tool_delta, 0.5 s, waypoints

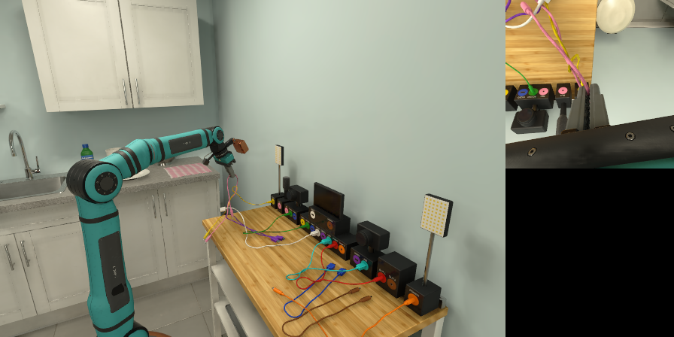R -112 400 1312, 33 91 26, -63 1 78, 3. Camera 1482, -1 27 96, 100 3 0

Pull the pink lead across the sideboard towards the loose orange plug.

R458533428500500500501
